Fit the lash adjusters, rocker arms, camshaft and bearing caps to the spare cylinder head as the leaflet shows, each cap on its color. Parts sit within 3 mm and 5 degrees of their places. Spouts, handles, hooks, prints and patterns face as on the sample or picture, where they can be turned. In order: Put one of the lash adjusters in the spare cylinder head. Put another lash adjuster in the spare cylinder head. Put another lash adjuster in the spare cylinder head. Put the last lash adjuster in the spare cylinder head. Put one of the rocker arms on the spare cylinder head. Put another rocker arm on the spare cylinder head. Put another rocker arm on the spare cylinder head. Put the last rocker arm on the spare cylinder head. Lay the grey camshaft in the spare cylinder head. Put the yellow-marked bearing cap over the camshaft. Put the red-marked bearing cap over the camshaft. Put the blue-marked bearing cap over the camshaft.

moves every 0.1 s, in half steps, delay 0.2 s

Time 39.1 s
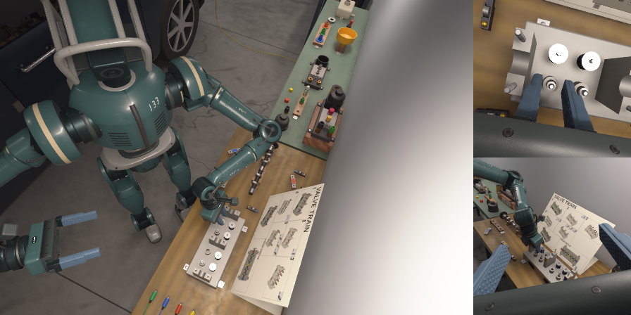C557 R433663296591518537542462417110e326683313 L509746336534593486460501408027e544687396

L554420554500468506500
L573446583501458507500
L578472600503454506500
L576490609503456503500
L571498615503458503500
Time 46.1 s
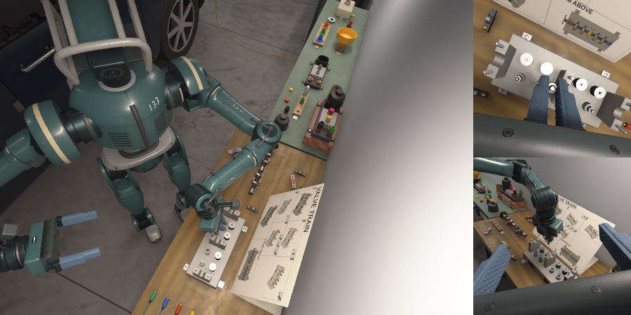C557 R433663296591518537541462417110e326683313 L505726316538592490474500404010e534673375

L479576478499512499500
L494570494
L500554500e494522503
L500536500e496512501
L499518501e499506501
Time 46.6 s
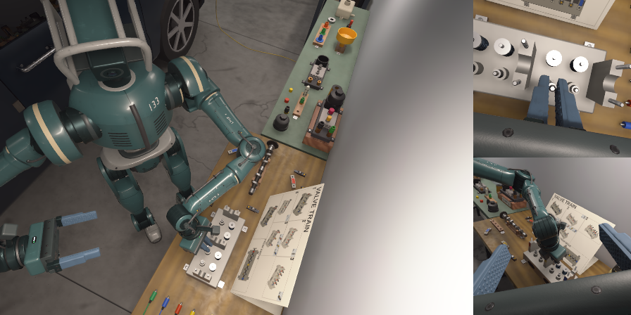C557 R433663296591518537542462417110e326683313 L497742308539591484461501408010e527681370

Le501502501
L501500501
hold
hold
hold
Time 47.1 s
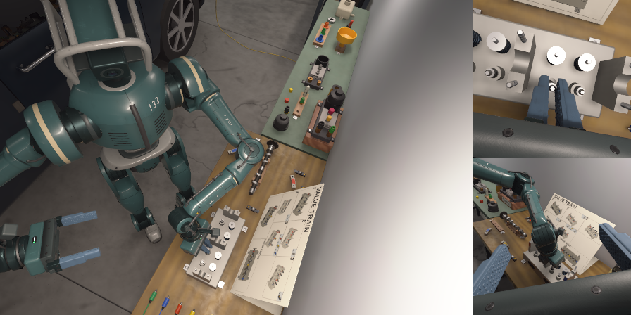C557 R433663296591518537542462417110e326683313 L497746308539591484461500408010e527682370

L500502500
L500504500499500499500
L500508500
L500510500
L500510500
L500510500
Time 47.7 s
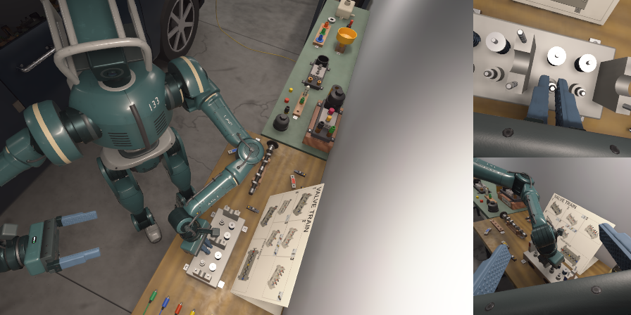C557 R433663296591518537541462417110e326683313 L497747308540590483461500408010e527682370

L500510500
L500512500
L500510500
L500510500
L500510500
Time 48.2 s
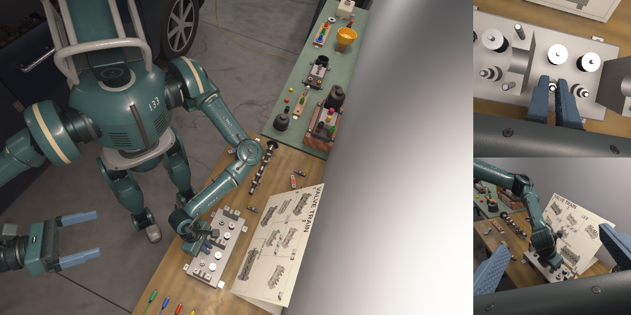C557 R433663296591518537541462417110e326683313 L497750308539590483461500408010e526684370

L500510500
L500508500
hold
hold
hold
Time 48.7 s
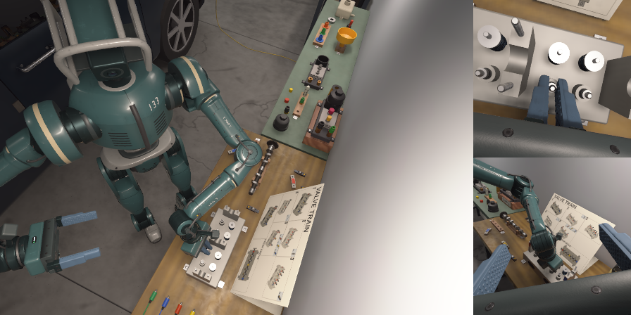C557 R433663296591518537541462417110e326683313 L497752308540590483461500408010e526685370

L500500500500500500511
hold
hold
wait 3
L500480500
L503456500499498501540
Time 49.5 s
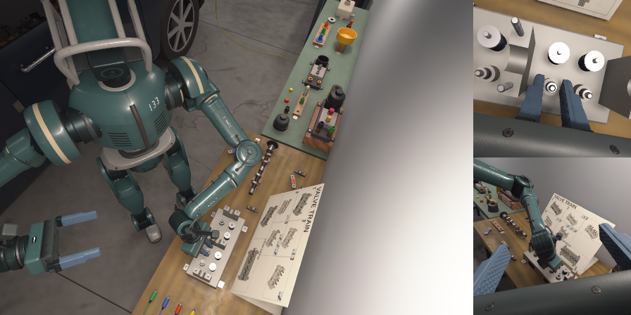C557 R433663296591518537541462417110e326683313 L497752308540590483461500408021e526685370

L516430499494492506540
L532416502490482512540
L559422507481466524500
L582442516475452532500
L594472526474446536500
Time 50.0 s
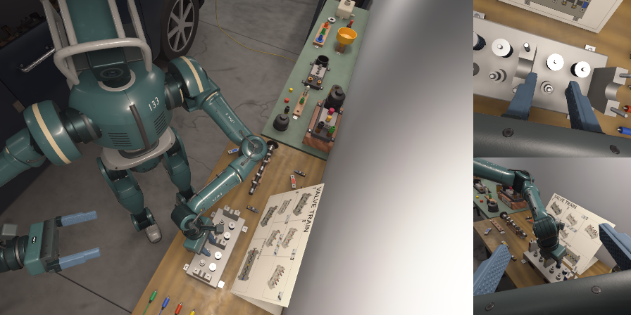C557 R433663296591518537541462417110e326683313 L502737308535592481469493405047e534678376

L597496538475444538500
L593518552478444538500e552516616
L588532563482446536500e541516618
L576544574486448538500e529518621
L564552582486450538500e520516622
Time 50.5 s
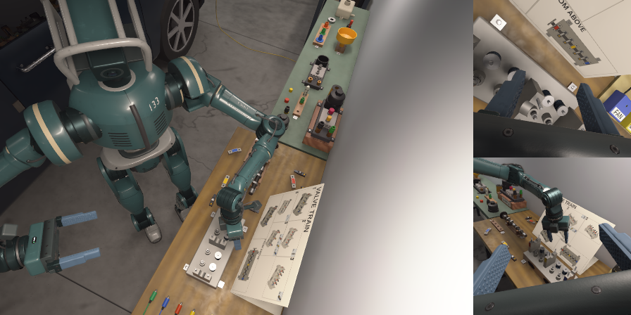C557 R433663296591518537541462417110e326683313 L525734317515595473523470407064e549681404

L551558589489450538500
L539560590492450538500
L527562590493452539500
L518562585495454538500
L509554571498458535500
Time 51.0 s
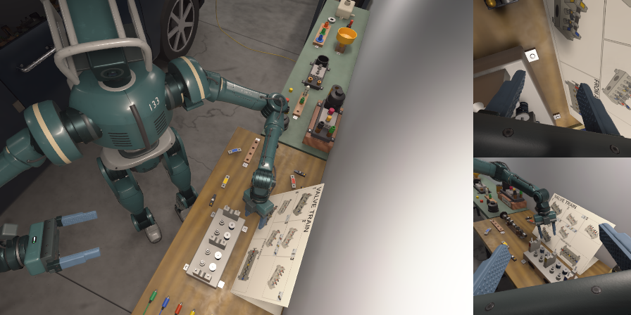C557 R433663296591518537542462417110e326683313 L539746337497594467567477429064e551684429

L503546555499466528500
L500538538499478520500
L498532524501486513500
L498518510
hold
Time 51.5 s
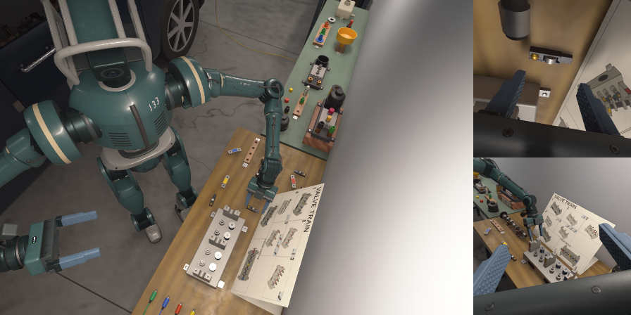C557 R433663296591518537541462417110e326683313 L541760354483591461590498456064e549683445

L500500500
hold
L500502500
L499510499
L496520498
L497524500
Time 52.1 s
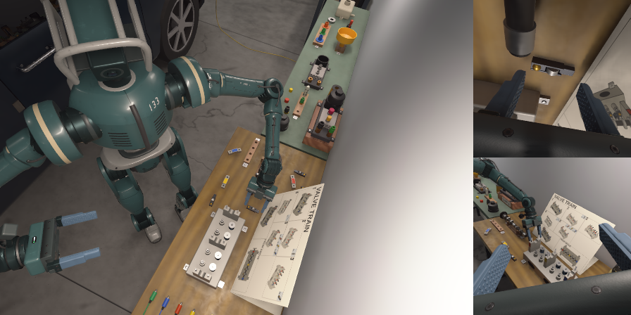C557 R433663296591518537541462417110e326683313 L541763355482590461591501459064e549684446

L499524501
L500520500
L500514500
L500508500
hold
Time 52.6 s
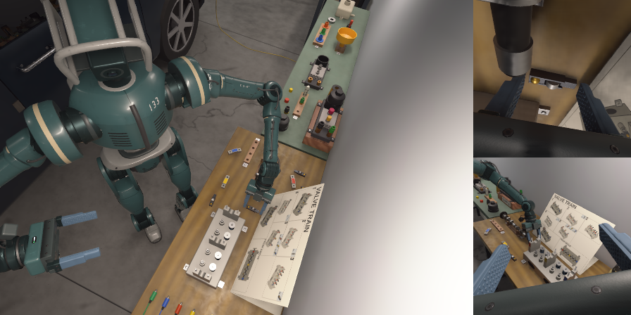C557 R433663296591518537541462417110e326683313 L540768355482590461591501459064e548686445

hold
L500500500501500499460
L500498500501500499460
L500498500500500500460
L500500500500500500490
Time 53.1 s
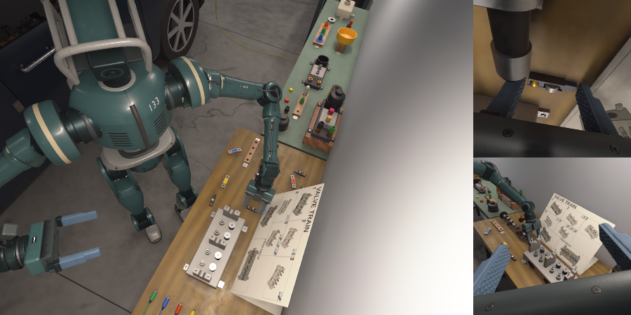C557 R433663296591518537541462417110e326683313 L540768355482591462591500459058e548686444

L500500500500500500490
L500500500500500500490
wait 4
L497480500
L494456500
L482428501
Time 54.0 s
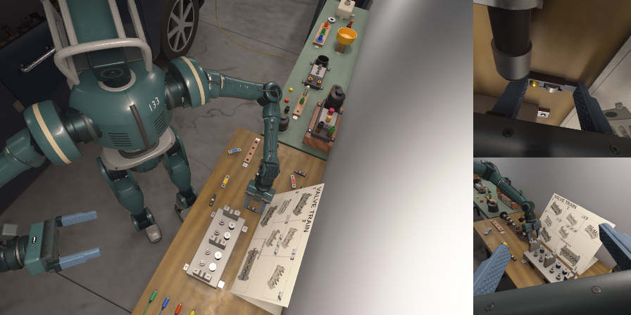C557 R433663296591518537541462417110e326683313 L540768355482591462591500459056e548686444

L465408501
L448394494
L435390487e507468502
L427394473
L425406458
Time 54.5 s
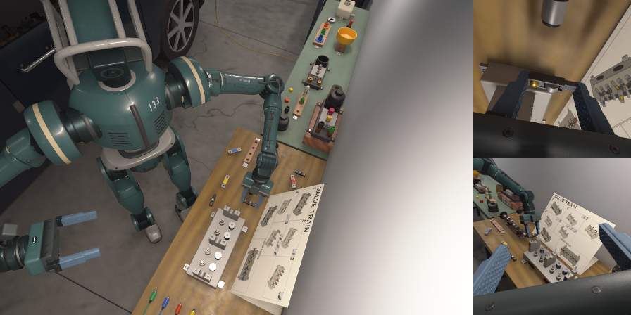C557 R433663296591518537542462417110e326683313 L534749355483591462591500459056e549679448

L427434434499500501500
L437466416499498501500
L457516422
L476556443
L491572470
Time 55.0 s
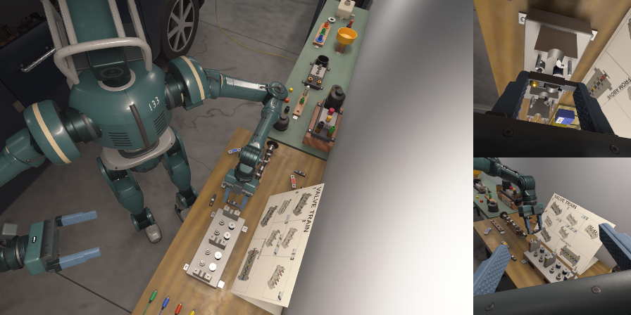C557 R433663296591518537541462417110e326683313 L516729342483591461591500460056e552681434

L498564486
L502548496
L501532499
L501516501
hold
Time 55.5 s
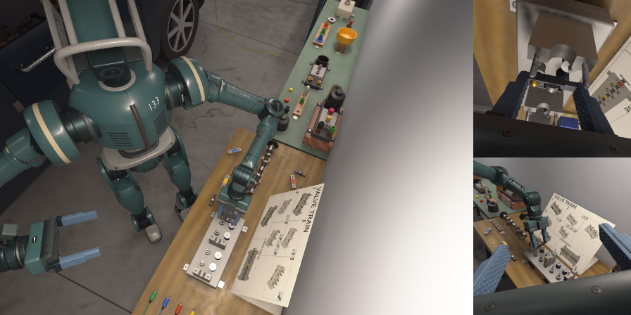C557 R433663296591518537542462417110e326683313 L512743333483590461592500460056e549689425

hold
L500500500
L500504500
L500508500501498499500
L500512500
L500512500
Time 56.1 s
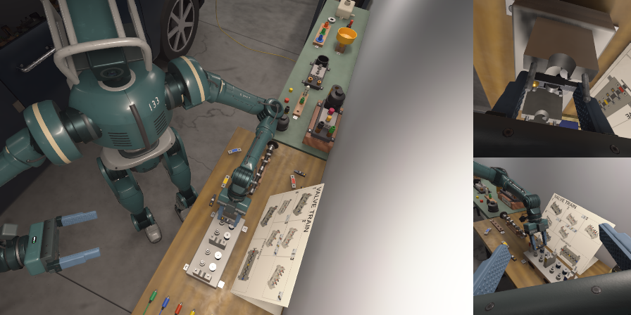C557 R433663296591518537542462417110e326683313 L512746334483591461592500460056e549690425

L500510500
L500510500
hold
hold
hold
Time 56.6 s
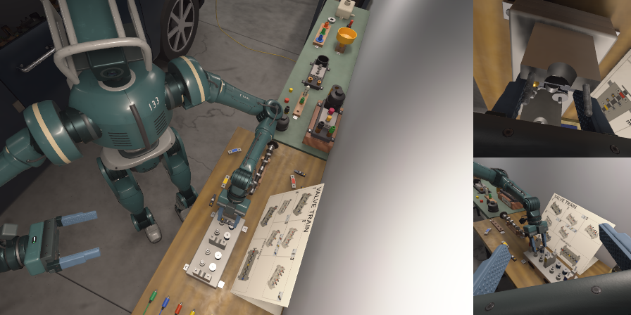C557 R433663296591518537541462417110e326683313 L512748333483591461592500461056e548691425

L500502500500500500510
hold
hold
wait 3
L500478500e507484499
L503452503500500500463
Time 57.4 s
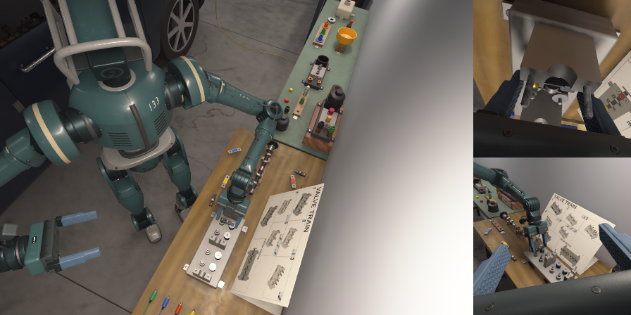C557 R433663296591518537541462417110e326683313 L512749334483591461592500461066e548691425

L512422513500498500500
L526406530499496501500
L551408551497494500500
L576422568497492500500
L596446577499492501500
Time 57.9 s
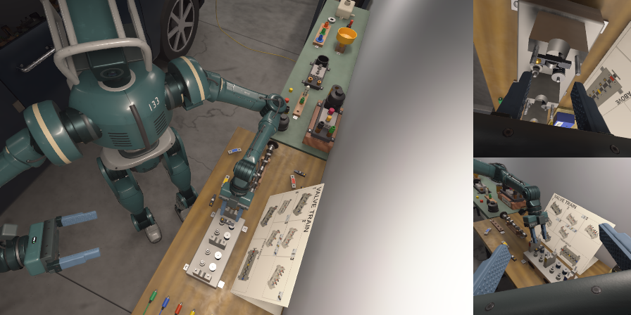C557 R433663296591518537542462417110e326683313 L516732338484590460593500463040e552681432

L607466581499492501500
L614488579499492501500
L617502574497492500500
L619516567497492500500
L620526562499492501500
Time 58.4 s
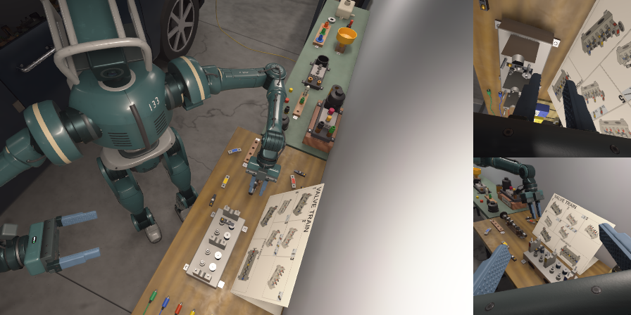C557 R433663296591518537541462417110e326683313 L540722356486590458595500469029e549670454

L620536557499492501500
L620548551497492500500
L618560543497494500500
L612572537497494500500
L600584529497492500500
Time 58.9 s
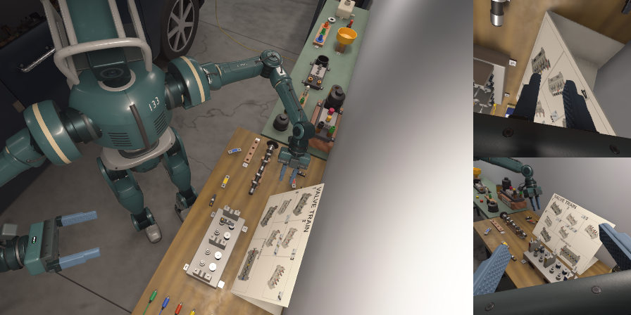C557 R433663296591518537541462417110e326683313 L571729371488588455597500476029e545665462

L584594522500492500500e517546448
L562592513500494500500
L540584504499496499500
L518568502
L507546499
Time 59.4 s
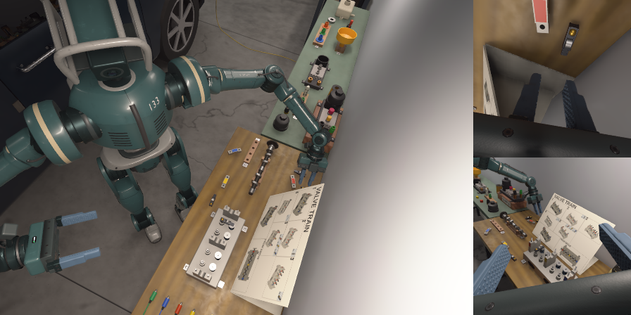C557 R433663296591518537541462417110e326683313 L596753378490587452598501482029e549678450

L503524497
hold
L500500500
hold
hold
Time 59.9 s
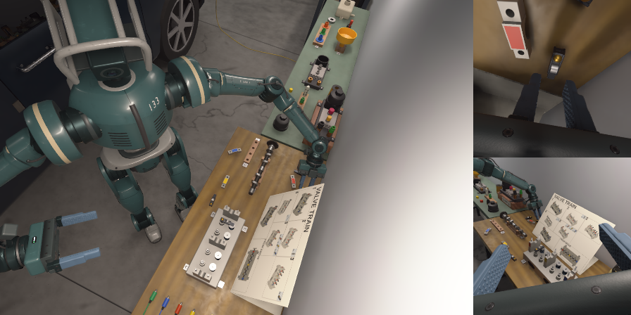C557 R433663296591518537542462417110e326683313 L598761378491587452598500483029e549682447

hold
L499512499
L499524499
L499530499501498501500
L500528500
L500522500
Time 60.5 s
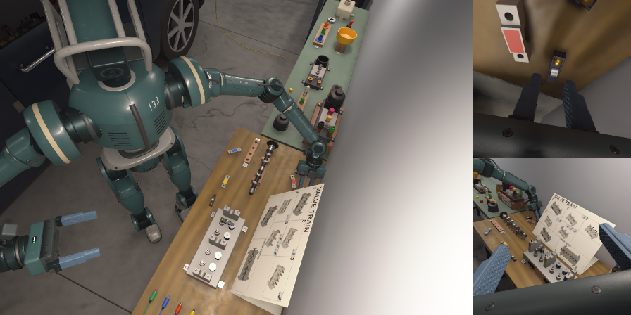C557 R433663296591518537541462417110e326683313 L598763378491587452598500483029e549683446

L501516501
hold
hold
hold
L500500500500500500471
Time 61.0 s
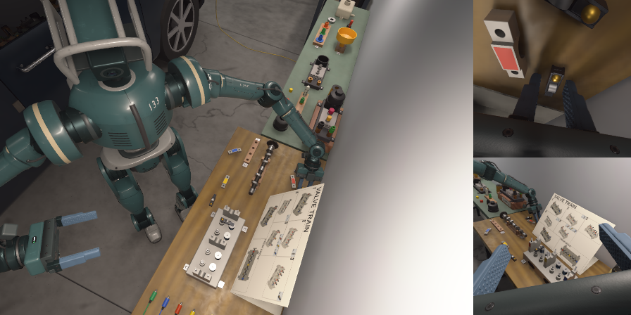C557 R433663296591518537541462417110e326683313 L598768378491588452599501484029e548686444

hold
hold
hold
hold
hold
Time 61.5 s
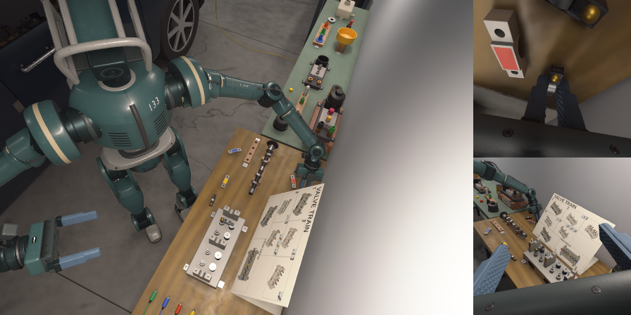C557 R433663296591518537541462417110e326683313 L598768378491588452599501484013e548686444

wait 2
L500478500
L500452500
L500416500
L499392499
L499372499
L490370498500498500500
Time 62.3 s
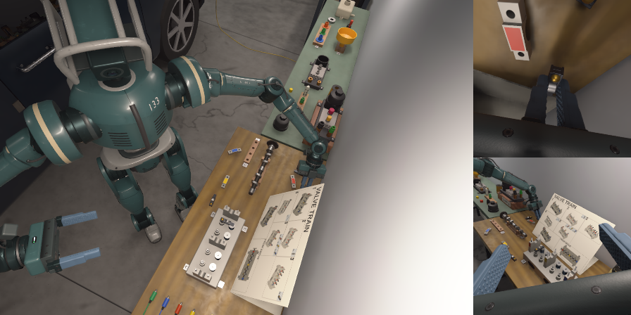C557 R433663296591518537542462417110e326683313 L598759378491588453599501484013e549681448

L463376493503488500500
L433394484507476502500
L406418471508466503500
L392440462508462503500
L382458452508462503500
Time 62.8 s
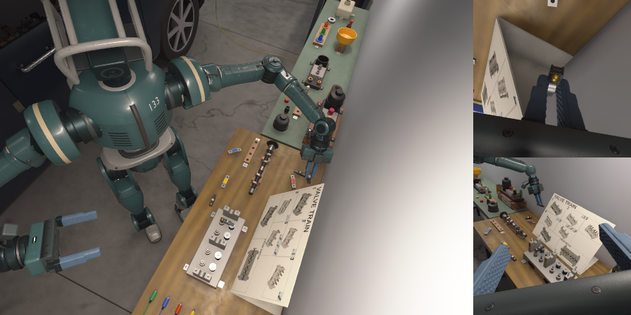C557 R433663296591518537542462417110e326683313 L591728377496589454600501492013e547666460

L380470446507462502500
L378482439504464502500
L381488433503466503500e527528441
L386494426503468503500e533536413
L390496422503468500500
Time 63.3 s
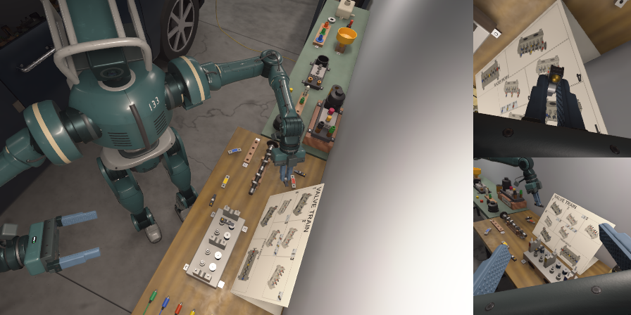C557 R433663296591518537542462417110e326683313 L561717365510592461597500525013e546665461

L392504418501468499500
L396506414499468499500
L399510408499466499500
L402512406499466499500
L406516401499468499500e456530332
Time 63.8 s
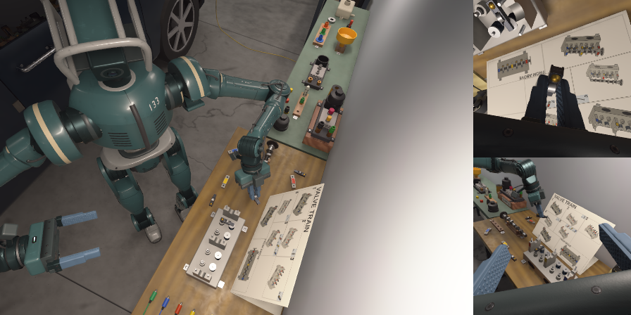C557 R433663296591518537542462417110e326683313 L533716344521592467586499551013e553677430

L412520399497468497500
L418522393496464496500
L422526392494462494500
L431530392492460494500
L439540398492460494500e399508400
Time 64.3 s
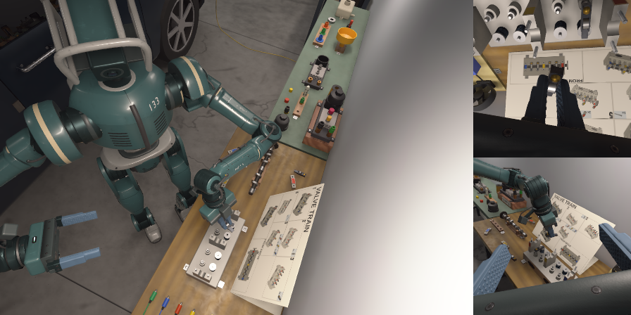C557 R433663296591518537542462417110e326683313 L509721319533591474566498575013e540685388

L458560424493470496500
L477574453494482497500
L495580480
L500572494497498500500
L500554500
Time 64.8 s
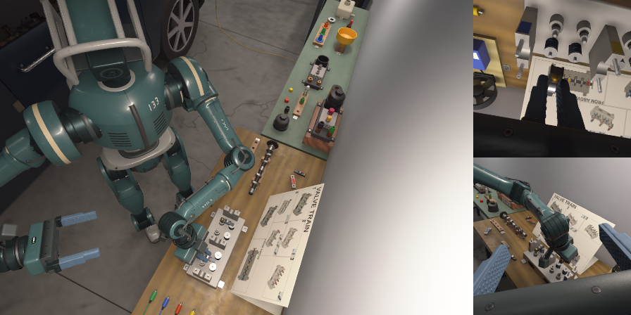C557 R433663296591518537541462417110e326683313 L496733297545587480541499591013e518690367

L499536501
L500518500
hold
hold
hold
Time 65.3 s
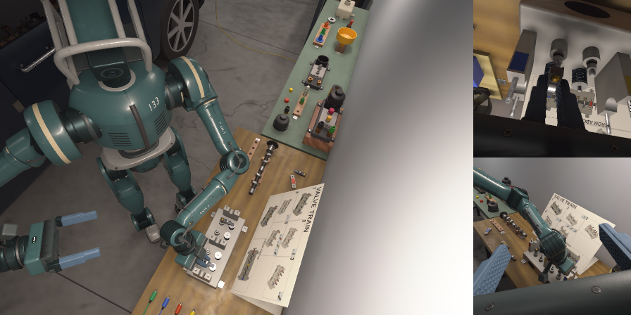C557 R433663296591518537541462417110e326683313 L496745296545587480540501592013e516695368

L503502500
L506502500501500501500
L507504499
hold
L500504500
L500506500
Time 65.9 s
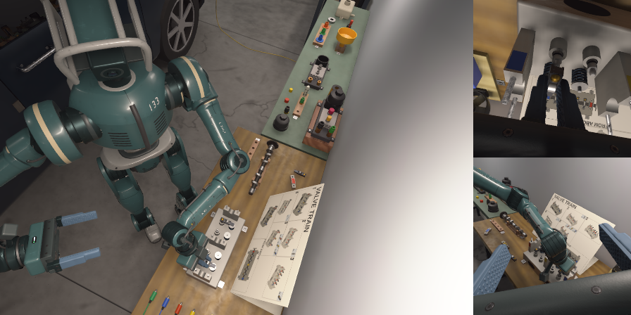C557 R433663296591518537541462417110e326683313 L497746296544587480540500592013e516695368

L500510500
L500510500
L499510501
L500504500
hold
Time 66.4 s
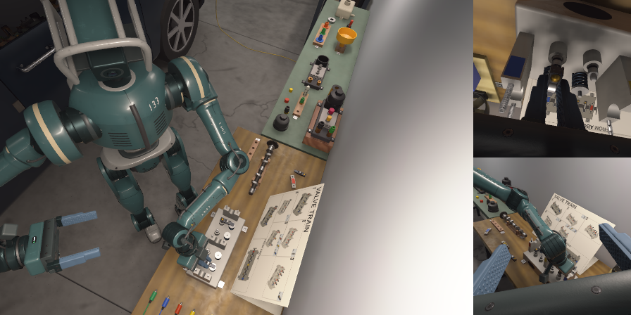C557 R433663296591518537541462417110e326683313 L497748296544587480540500592013e516696368

hold
L500504500500500500510
hold
hold
hold
hold
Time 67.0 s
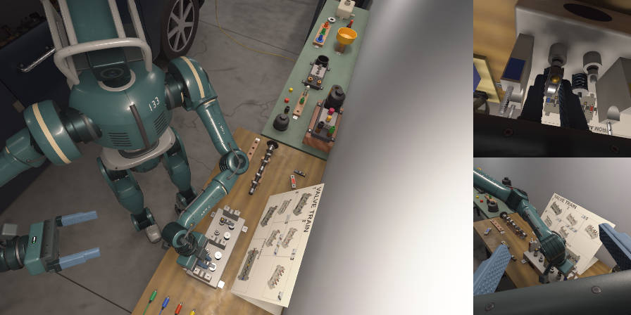C557 R433663296591518537542462417110e326683313 L497748296545587480540501592023e515697369

hold
L500480500
L501458501501500501540e513478496
L503430511500500503540e523468498
L501416527500498503540e531468506
L501424562501498504537e546474522
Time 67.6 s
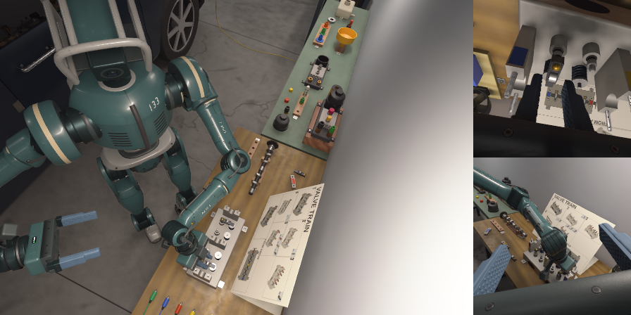C557 R433663296591518537541462417110e326683313 L497743296544588480540500592030e516695368

L502446595503496506500e567462538
L504484618503496506500e577452549
L502514625503496506500e572446553
L501542626504496507500e561458555
L503554622504494507500e549486561
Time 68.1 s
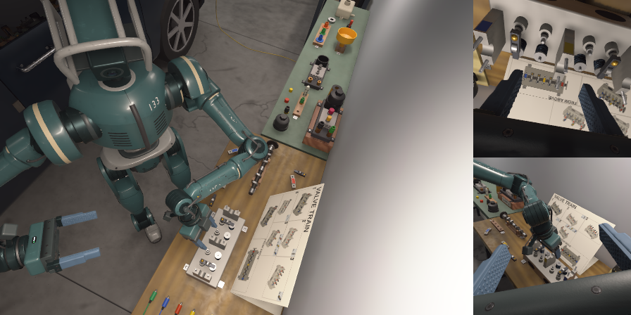C557 R433663296591518537542462417110e326683313 L498730317541589481538502592071e530685375

L503564619506494506500
L503570613506496506500
L502574603503496506500
L500574593503496506500
L501568576e511526553
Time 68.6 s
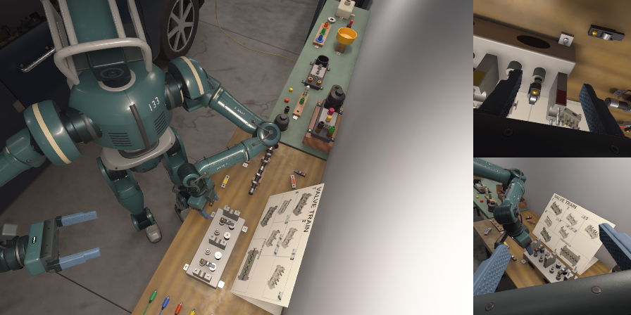C557 R433663296591518537542462417110e326683313 L498746350536592486534501594071e544686395

L501560559503498503500
L501546535501498504500
L501534521
L500518508
hold
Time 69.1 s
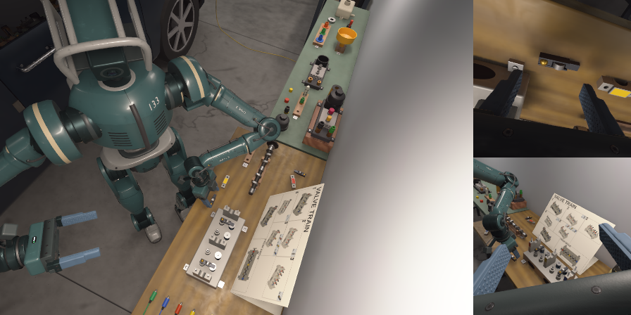C557 R433663296591518537541462417110e326683313 L498760363533594487533501595071e545691404

hold
hold
L501512501501500499500
L501524501
L501530501
L500526500
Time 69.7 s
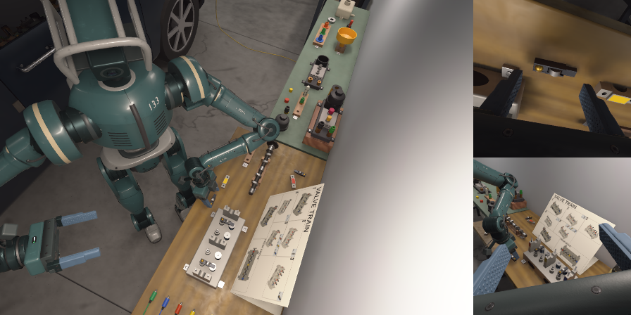C557 R433663296591518537541462417110e326683313 L499764364533593488532500595071e544694406

L500522500
L499516501
L500508500
hold
hold
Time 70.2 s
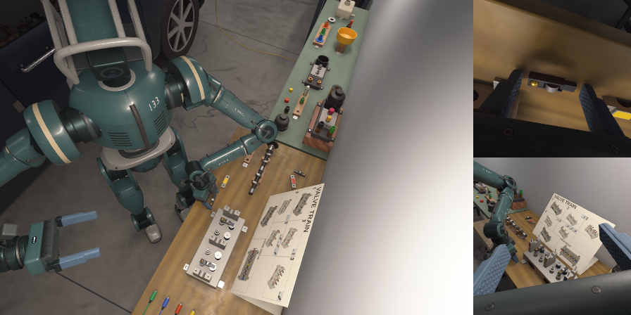C557 R433663296591518537541462417110e326683313 L499768364533594488533500595071e543696406

L500500500500500500460
L500500500500500500460
L500500500500500500460
L500500500500500500460
L500500500500500500490
L500500500500500500490
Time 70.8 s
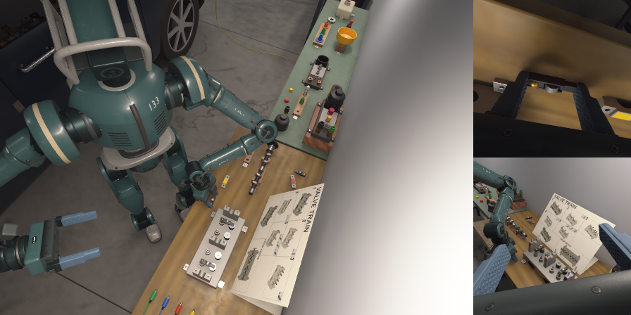C557 R433663296591518537541462417110e326683313 L499769364533594488533500595056e543696406

L500500500500500500490
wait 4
L497482494501504501500e504486490
L493462487503512503500
L487444471504530504500
L481436454508546506500
L479428434508558509500
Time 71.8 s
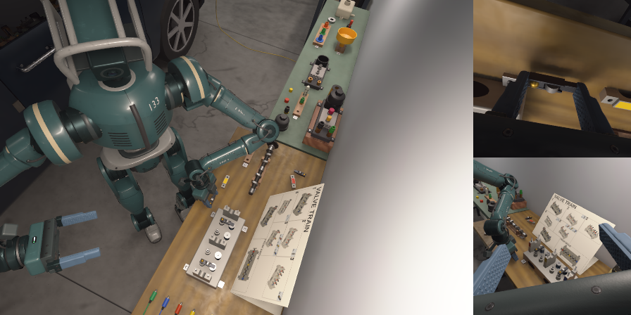C557 R433663296591518537542462417110e326683313 L498764363531594487538500592056e544693405

L478422422508562509500e507434458
L481422413504564507500e504430458
L487424408503564506500
L497428404500564506500
L503434401498564504500
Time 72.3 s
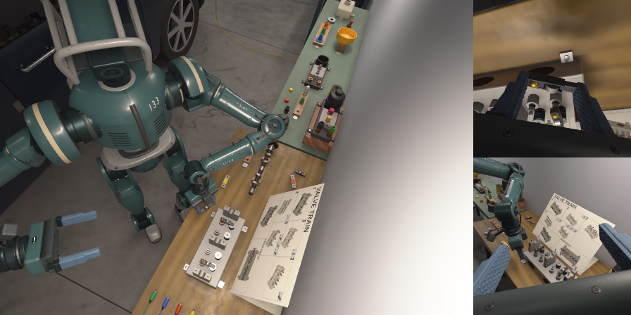C557 R433663296591518537541462417110e326683313 L493745344517597480580498560056e546679395

L510444400496566504500
L517458401494570503500
L526480406490572501500
L529502417486570500500e496500493
L528530437487562498500
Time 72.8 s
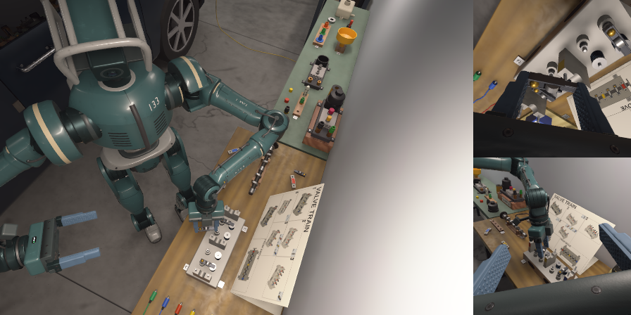C557 R433663296591518537541462417110e326683313 L495730316497596472600503499056e545668389

L525550457489550497500
L516560476492532497500
L509558489494518500500
L503544497
L500530500
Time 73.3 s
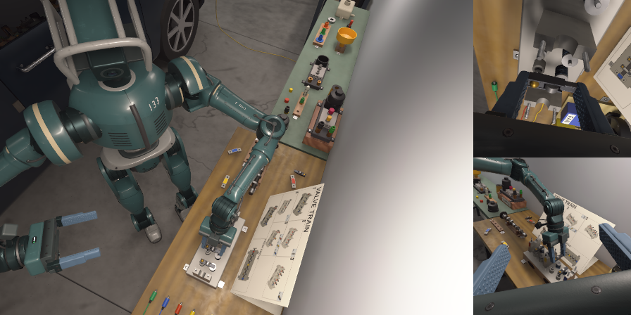C557 R433663296591518537541462417110e326683313 L501741305486593467592500461056e543674388

L500516500
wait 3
L499500501
L500502503501502499500
L501504504
L500506503
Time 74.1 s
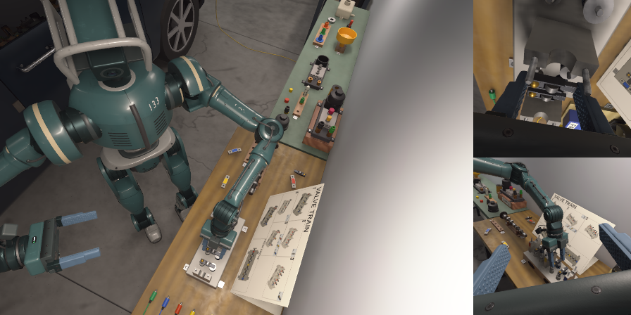C557 R433663296591518537541462417110e326683313 L501745305486593467592500460056e543676388

L499510501
L500510500
L500510500
L500510500
L500508500
